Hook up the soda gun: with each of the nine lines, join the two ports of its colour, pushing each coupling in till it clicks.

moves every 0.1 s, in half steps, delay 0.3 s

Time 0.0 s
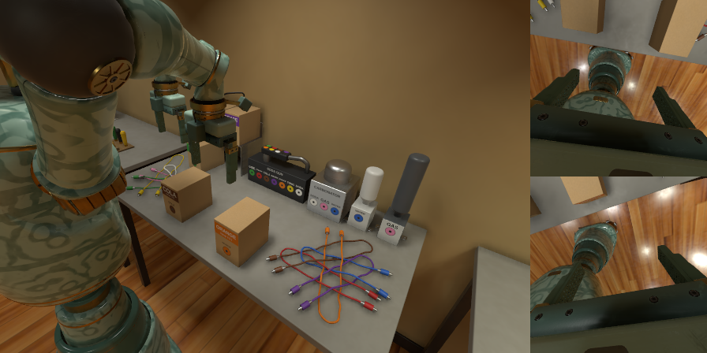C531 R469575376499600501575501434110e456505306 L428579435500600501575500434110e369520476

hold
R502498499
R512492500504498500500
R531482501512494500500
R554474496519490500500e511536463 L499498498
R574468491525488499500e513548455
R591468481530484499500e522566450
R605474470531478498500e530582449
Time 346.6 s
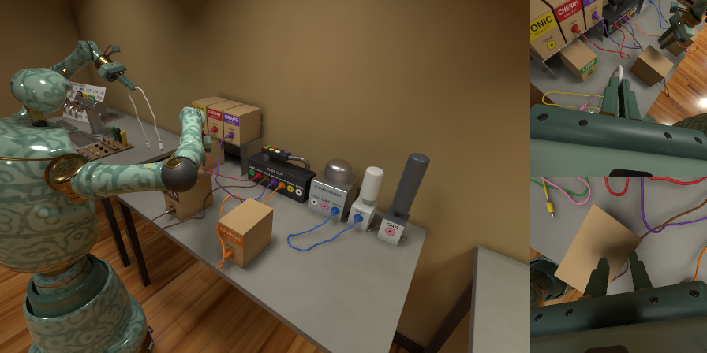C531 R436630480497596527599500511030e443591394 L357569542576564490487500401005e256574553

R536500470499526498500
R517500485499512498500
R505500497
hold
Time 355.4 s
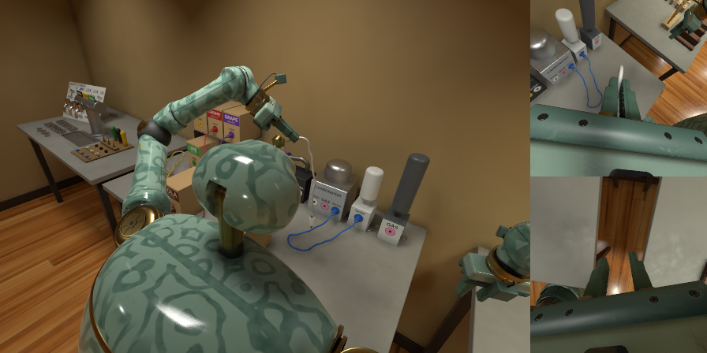C531 R617630339508596526596500471030e604595255 L521569415576564490487500401005e419575426

hold
hold
hold
hold
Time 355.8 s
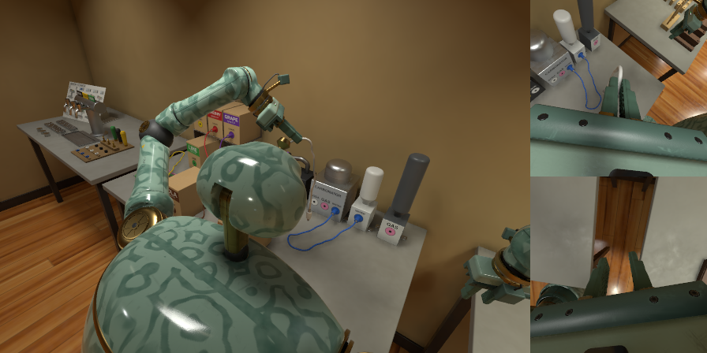C531 R618630338508596525596500471030e605595254 L522570414576564490487500401005e421575425

hold
hold
hold
hold
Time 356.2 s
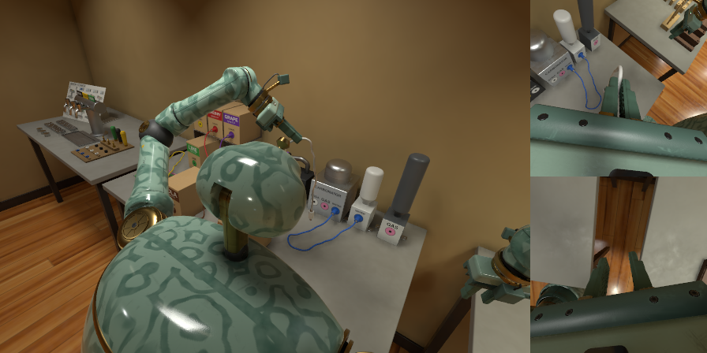C531 R618630338508596525596500471030e605595254 L522570414576564490487500401005e421575425

hold
hold
hold
hold
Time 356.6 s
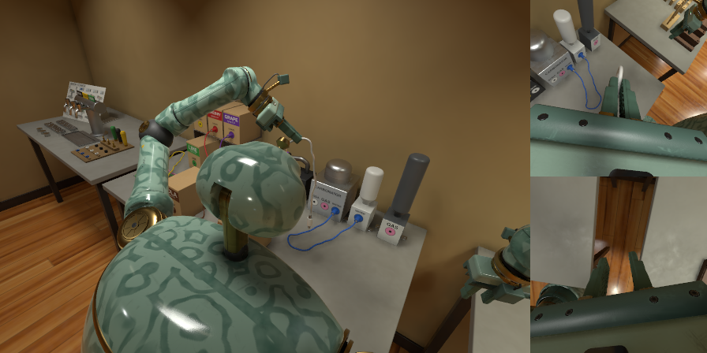C531 R618630338508596525596500471030e605595254 L522570414576564490487500401005e421575425

hold
hold
hold
hold
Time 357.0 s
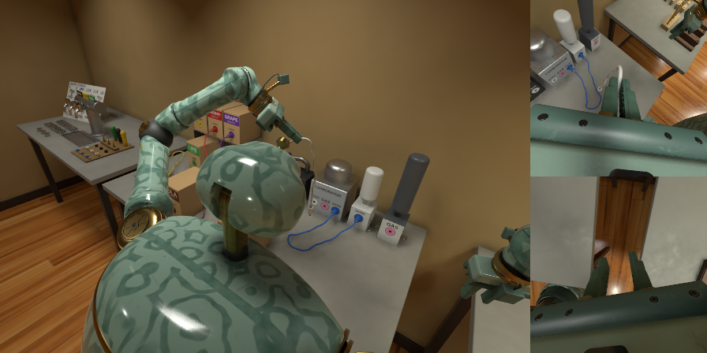C531 R618630338508596525596500471030e605595254 L522570414576564490487500401005e420575425

hold
hold
hold
hold
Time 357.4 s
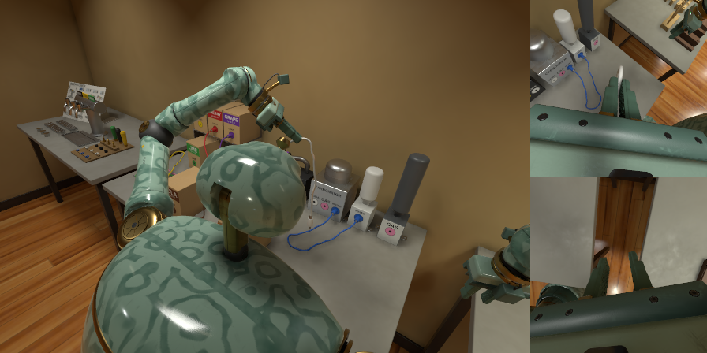C531 R618630338508596525596500471030e605595254 L522570414576564490487500401005e420575425

hold
hold
hold
hold
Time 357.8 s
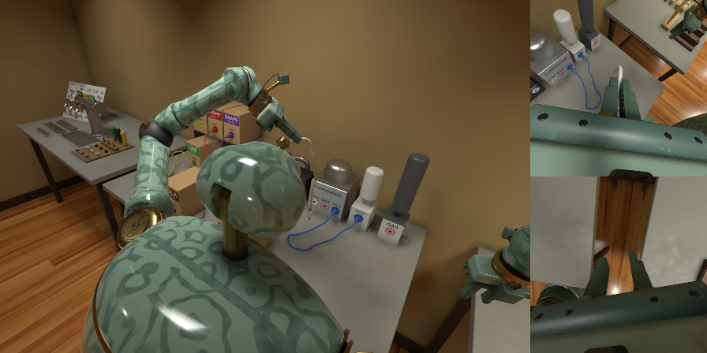C531 R618630338508596525596500471030e605595254 L522570414576564490487500401005e420575425

hold
hold
hold
hold
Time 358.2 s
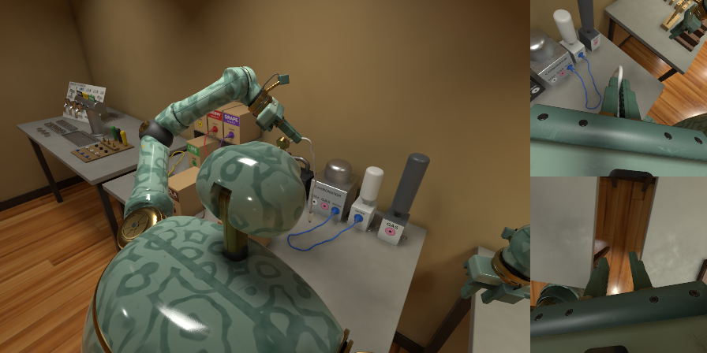C531 R618630338508596525596500471030e605595254 L522570414576564490487500401005e420575425

hold
hold
hold
hold
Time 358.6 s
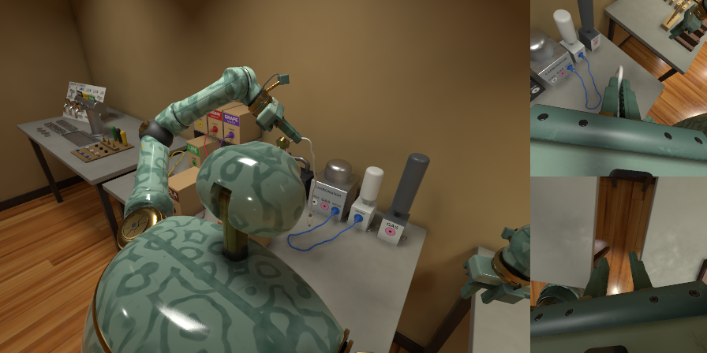C531 R618630338508596525596500471030e605595254 L522570414576564490487500401005e420575425

hold
hold
hold
hold
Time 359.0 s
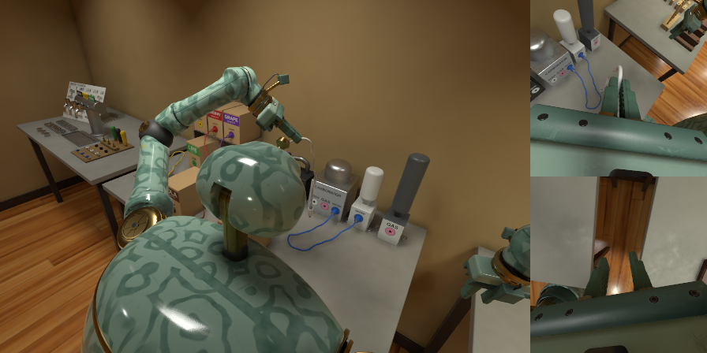C531 R618630338508596525596500471030e605595254 L522570414576564490487500401005e420575425

hold
hold
hold
hold
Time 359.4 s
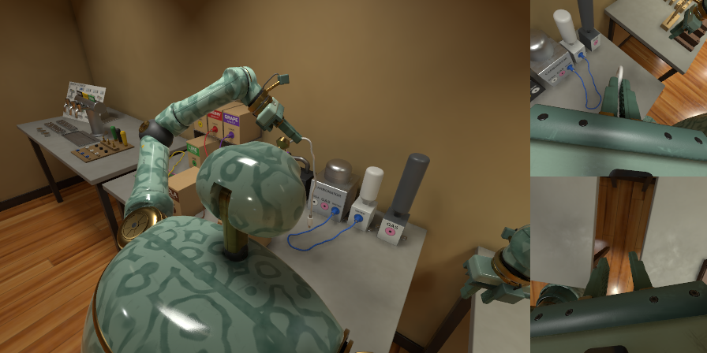C531 R618630338508596525596500471030e605595254 L522570414576564490487500401005e420575425

hold
hold
hold
hold
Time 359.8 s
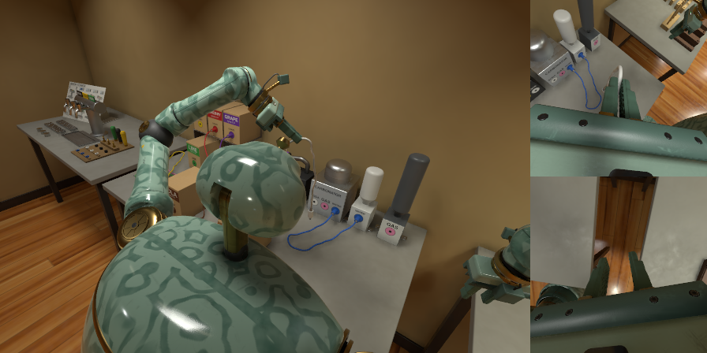C531 R618630338508596525596500471030e605595254 L522570414576564490487500401005e420575425

hold
hold
L514500496
L533502492500502500500
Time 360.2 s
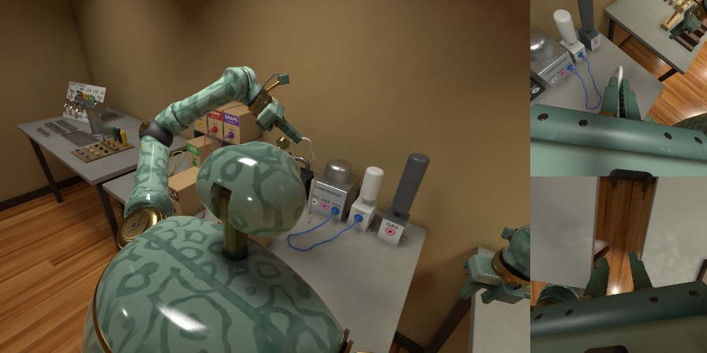C531 R618630338508596525596500471030e605595254 L522570414576564490487500401005e420575425

L559506486501504497500
L582508482501506497500
L594508479501506497500
L601508478500508496500
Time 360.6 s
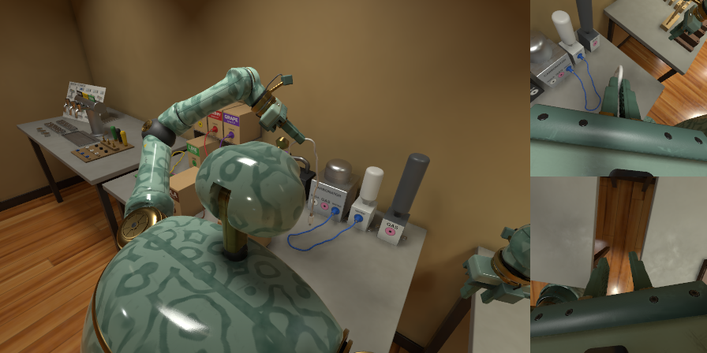C531 R618630338508596525596500471030e605595254 L526570413576564490487500401005e424574425

L601508478500508496500
L601514478500506496500e588498487
L598524481500506496500
L595532488501508497500
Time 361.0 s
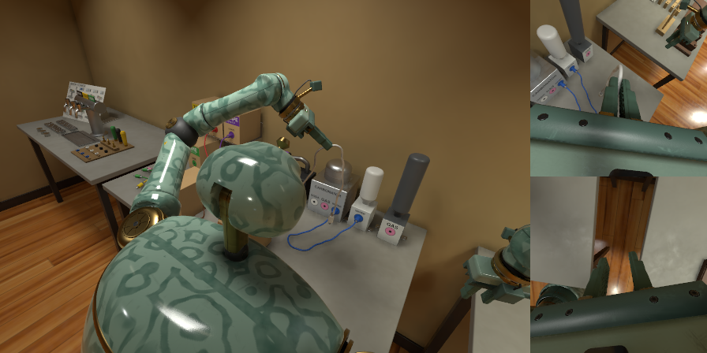C531 R618630338508596525596500471030e605595254 L545572409576563485481500402005e441573426

L589544494501508497500
L587552497500508496500
L584556497500508496500
L577558496501508497500
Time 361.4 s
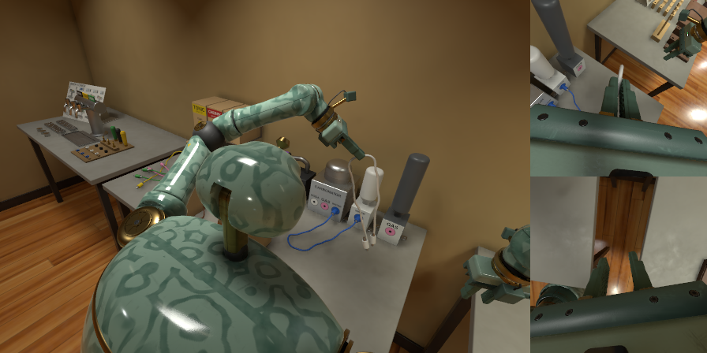C531 R618630338508596525596500471030e605595254 L567577405576562480475500403005e461575422

L559566493503508501500
L537572492502508503500
L511574484501508506500e515530498
L492574475503510510500e499524505
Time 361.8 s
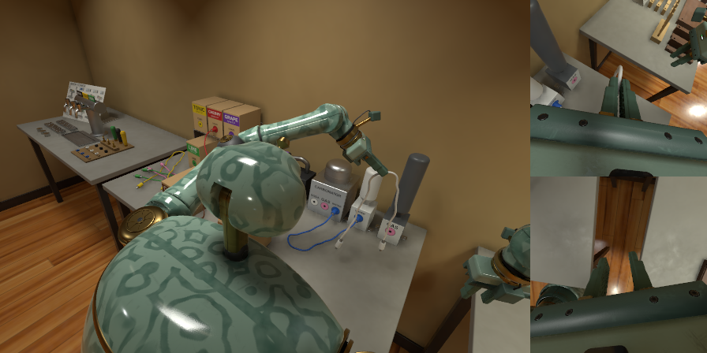C531 R618630338508596525596500471030e605595254 L586589404575561475468500405005e477583417

L474564460507512512500
L462554448506514515500
L457550439506514515500
L455548436507514517500
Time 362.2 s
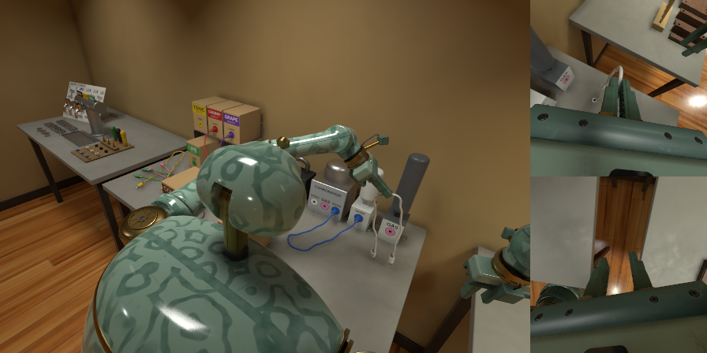C531 R618630338508596525596500471030e605595254 L590606401570565471462500407005e482590416

L451552434508514518500
L452554435508512518500e497494502
L452562435507510517500e500494500
L453564437509508515500
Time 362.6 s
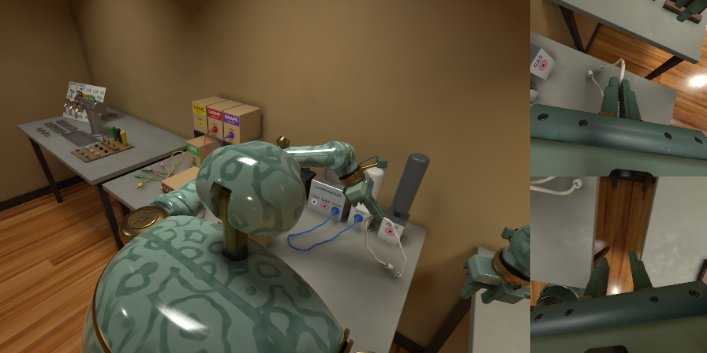C531 R618630338508596525596500471030e605595254 L581618388560574469453501412005e479592419

L453564437509508515500
L453566437509508515500
L455570440509506515500
L458572446508504514500
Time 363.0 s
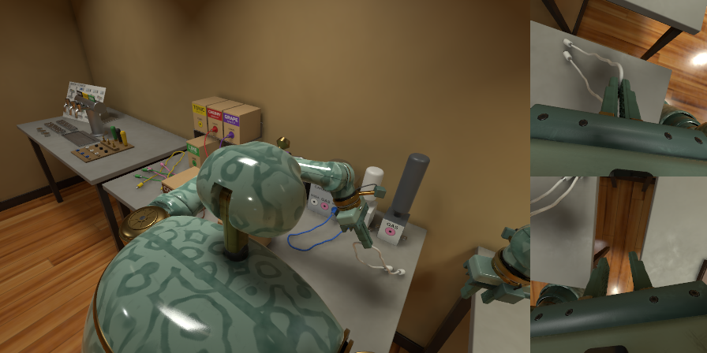C531 R618630338508596525596500471030e605595254 L571632374548582470447501415005e478591419

L463572450506504510500
L464576451505502509500
L466576458505500509500
L469572463505500509500
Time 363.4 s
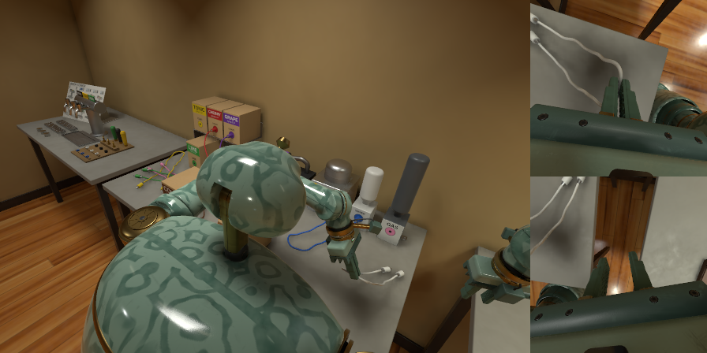C531 R618630338508596525596500471030e605595254 L562647362538589474443500418005e482593417

L474566469506500506500
L480560475505500504500
L482556478502500503500
L486550485502500503500
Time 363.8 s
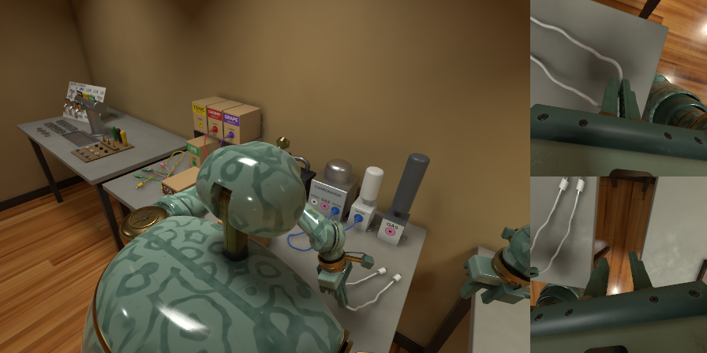C531 R618630338508596525596500471030e605595254 L554664352531592478443500418005e487598414

L489536490
L493522492500500500521
L495510496
hold
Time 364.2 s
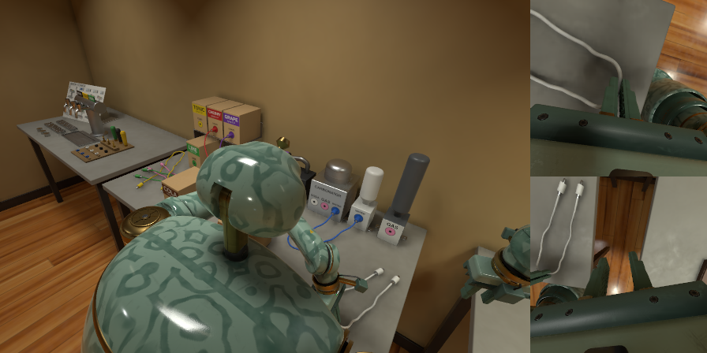C531 R618630338508596525596500471030e605595254 L551677348528594480443500418005e490604411

hold
hold
hold
hold
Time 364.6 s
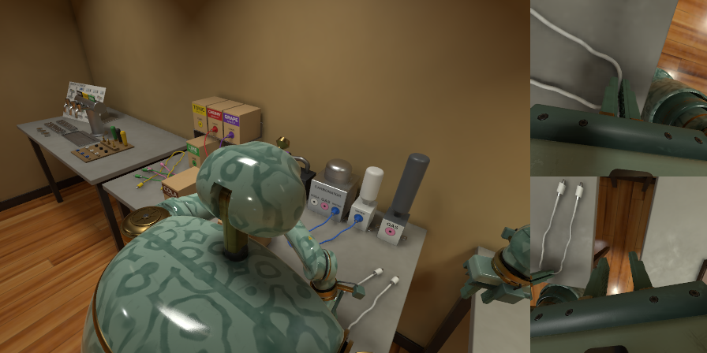C531 R618630338508596525596500471030e605595254 L550680347528594480443500418005e491606410

hold
hold
hold
hold
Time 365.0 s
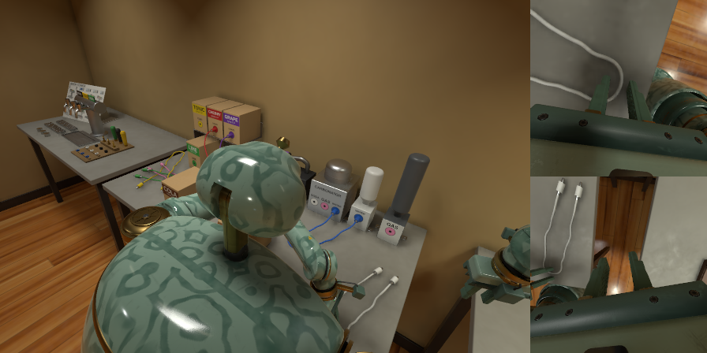C531 R618630338508596525596500471030e605595254 L550680347528594480443500418026e491606410

L498492501
L498482501
L496470505500498500500
L494458510501494502500
L494448522501484502500
L495444535500474500500e479442512
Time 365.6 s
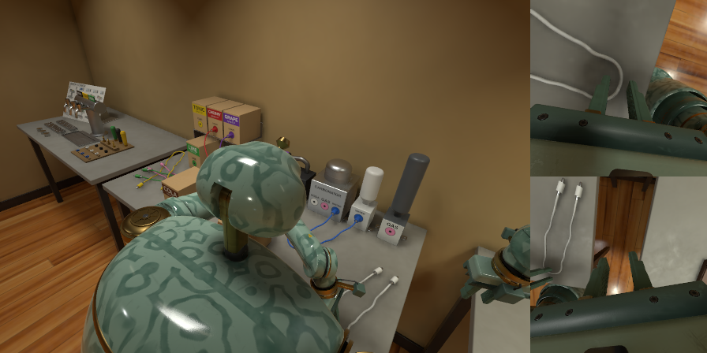C531 R618630338508596525596500471030e605595254 L550677347528594480443500418026e490605411

L498442552500460500500
L499442561500452500503
L499446561500452500500
L500452556500454500500
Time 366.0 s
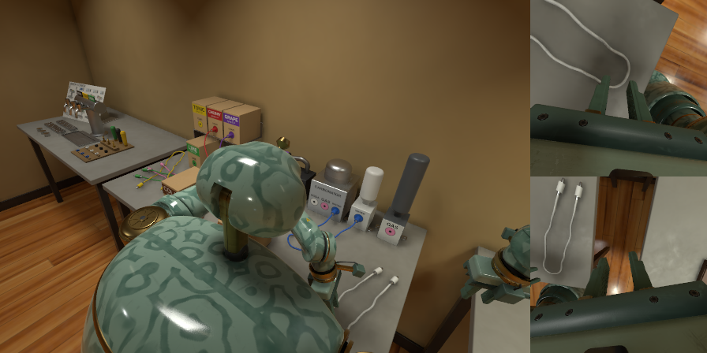C531 R618630338508596525596500471030e605595254 L549666354531594485456500410026e487595413

L498466540501466502500
L499478526501480502500
L500490512500490500500
hold
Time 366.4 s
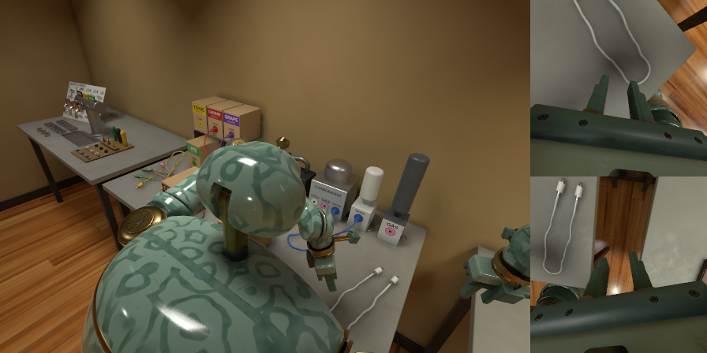C531 R618630338508596525596500471030e605595254 L549655366534594496490500401029e481583415

hold
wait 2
L505500509500496500500
L513502522500488500500
L524504541500478500500
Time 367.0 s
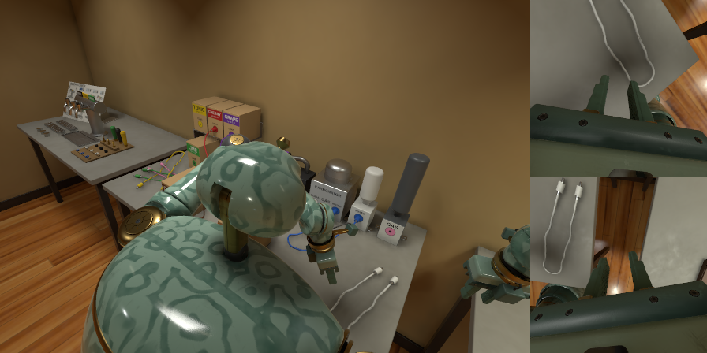C531 R618630338508596525596500471030e605595254 L549653368534594499497500400029e479580415

L535506559502468499500
L544508574502458499500
L553510585500452500500
L556508590500450500500
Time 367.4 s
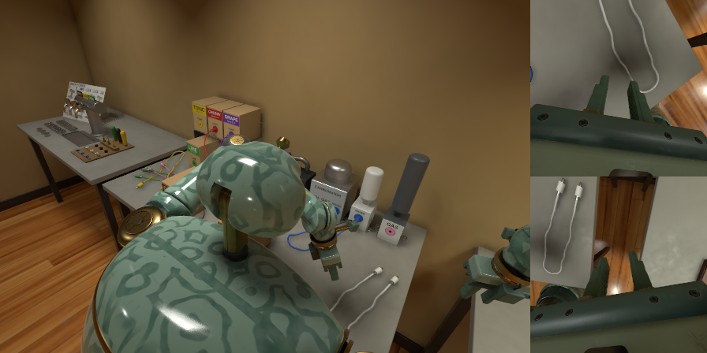C531 R618630338508596525596500471030e605595254 L552654374534594502506500400029e479580415

L553508589502450499500
L546508577502454499500
L539506565502462499500
L528502546502474499500
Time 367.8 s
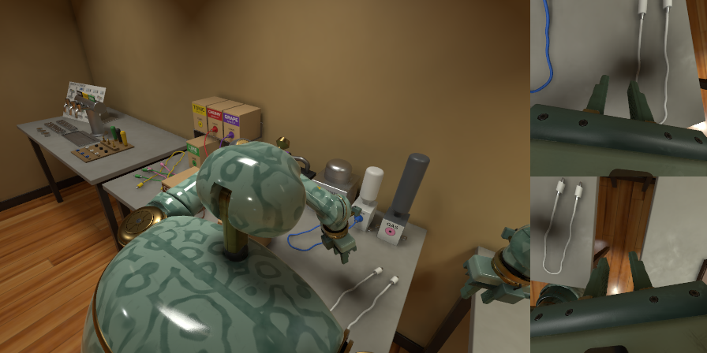C531 R618630338508596525596500471030e605595254 L563656391531594513539500408029e484583413

L516502528502484499500
L505500513502492499500
hold
L500498500
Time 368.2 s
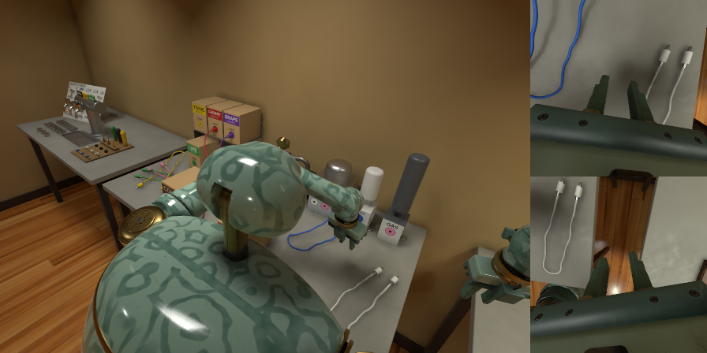C531 R618630338508596525596500471030e605595254 L572657406526594521564500423029e490587409

hold
hold
hold
hold
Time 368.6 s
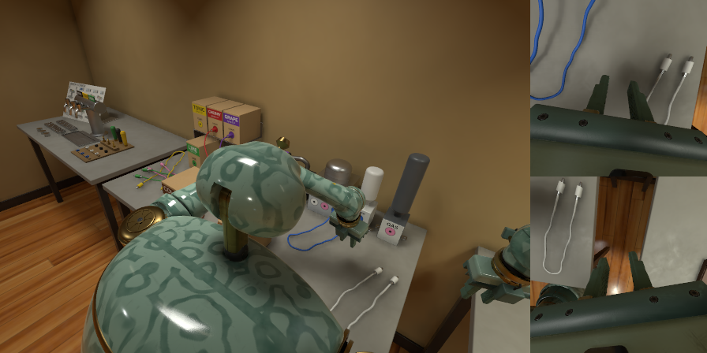C531 R618630338508596525596500471030e605595254 L573658407526594523566500425029e491587408

B500496500
B501486501
B502473501
B502462501
B502457502
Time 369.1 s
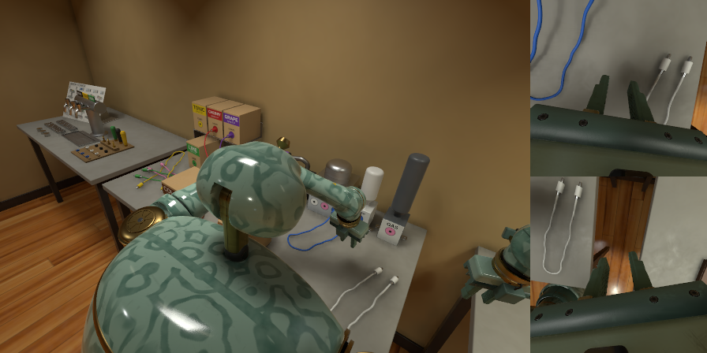C531 R619630338508596525596500471030e606595254 L574658407526594523566500425029e491587407

B503458502
B503464502
B502475501
B500488500
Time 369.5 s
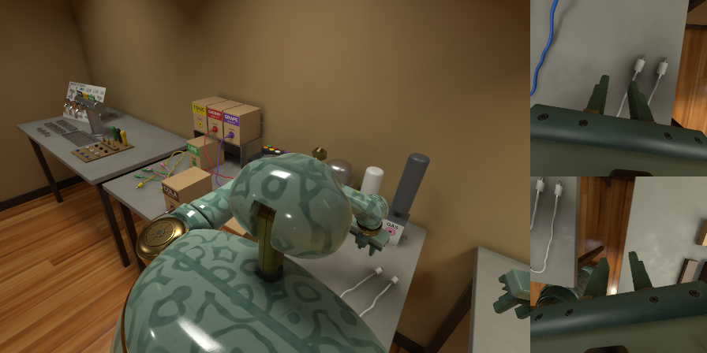C531 R633630328508596526596500471030e618595246 L587658397525594523567500425029e503587399

hold
hold
hold
hold
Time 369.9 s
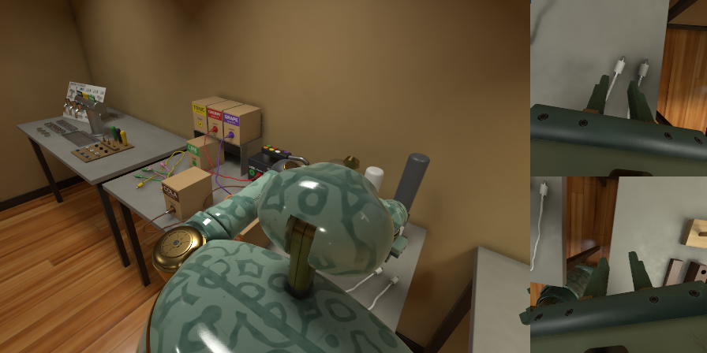C531 R641630324507596526596500472030e628595240 L595658393525594523567500426029e512587393

hold
hold
hold
hold
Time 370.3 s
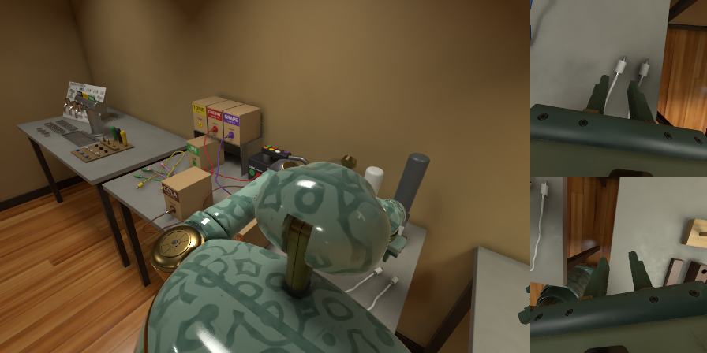C531 R640630324508596526596500471030e628595240 L595658393525594523567500426029e512587393

L497508499504506495500
L496518498508512490500
L496534498511518484500
L498548497516524479500
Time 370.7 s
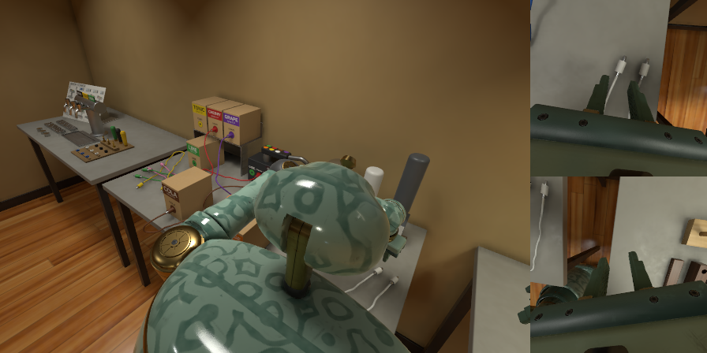C531 R640630324508596526596500471030e628595240 L594658393526594523566500425029e512587393

L503554498512522481500
L511554503508516486500
L518548508505508492500
L521540511
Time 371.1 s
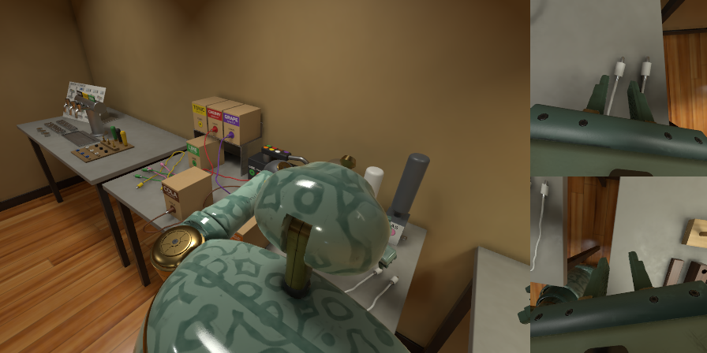C531 R640630324508596526596500472030e628595240 L594667393541587527555500416029e509590397

L518532510
L512524509
L508518505
L505510501
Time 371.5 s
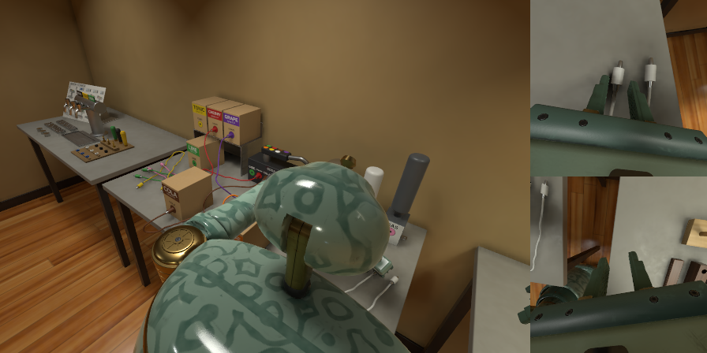C531 R640630324508596526596500471030e628595240 L598677395546584527550500414029e510599397

hold
L500498500500500500471
L498498501
hold
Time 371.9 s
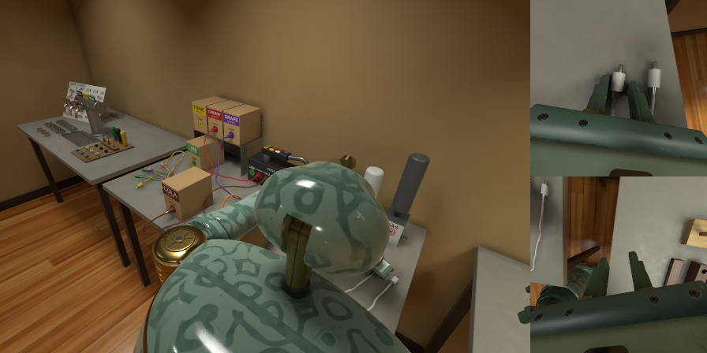C531 R640630324508596526596500471030e628595240 L600681396546584527550500414029e511603396

hold
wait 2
R493502509500502500500 L497490499
R487508517500506500500 L496480500
R477516532502510499500 L485472506e487472510
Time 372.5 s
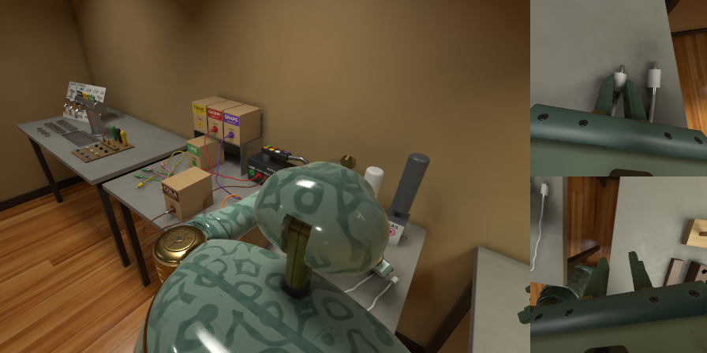C531 R640630324508596526596500472030e628595240 L600680396546584527550500414016e511603396

R467522547503514498500 L472466516500498500500
R460528561503518498500 L454464532498496501500
R454534571502522499500 L440468547499494503500
R450538576502524499500 L426474560498494504500
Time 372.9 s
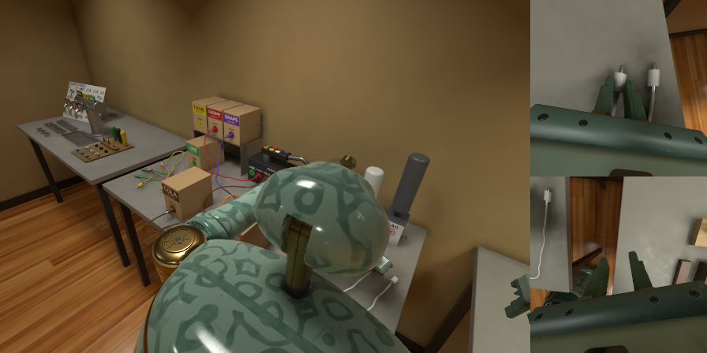C531 R637633330509596526594500466030e629594243 L598676397547584527551500414016e510600397

R452536575503524498500 L421480563498492504500e429474537
R452536575505522497500 L427482557498492504500e436476529
R452536575505522497500 L436486549498494504500e443482522
R452536575503524498500 L454490536499496503500
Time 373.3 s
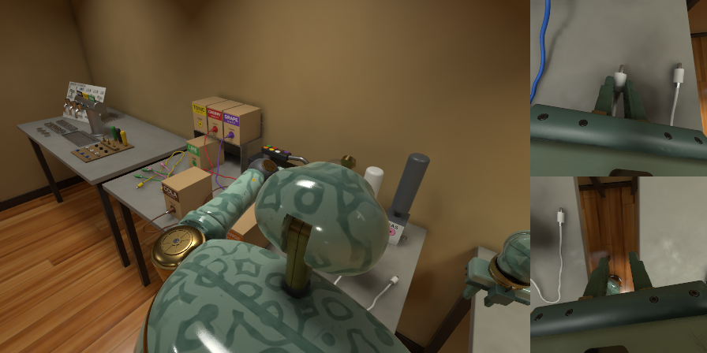C531 R627641345514596525587500451030e632593258 L584669408544585528554500416016e498593405

R450536576503524498500 L472492524
R452536575503522498500 L487496510
R455534573505522497500 L495498503500498500500
R459530564504520495500
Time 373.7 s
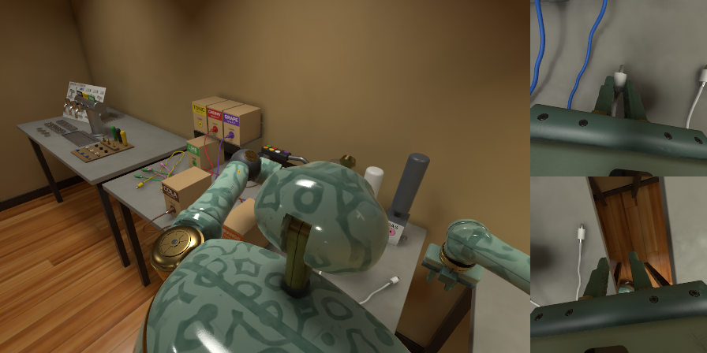C531 R616649362520595524577500436030e631592278 L572667418542586529558500418016e486589410

R466526553502516496500
R476516538502512499500
R484510521503508501500
R493504509
